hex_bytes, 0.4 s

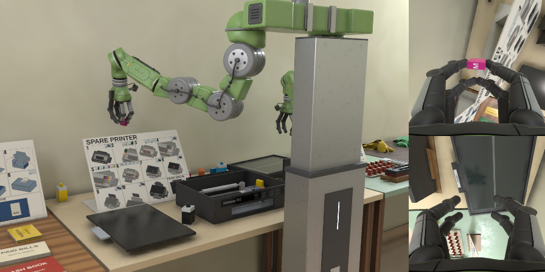R 414 349 2129, 0 100 0, -56 0 83, 59, tips 18 -37 146, 18 37 146, -18 36 146, -18 -37 147. L -342 245 1777, -6 97 23, 74 20 -64, 26, tips 19 20 146, 18 -22 146, -18 -5 141, -18 6 141. Base. Camera 567, 0 17 99, 100 0 0

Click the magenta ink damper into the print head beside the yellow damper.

8287FF7EF8008008008828008008008008008008008008008008008007D37F780C7FE8097FEE958008008008008008008008008008008008007FF816800
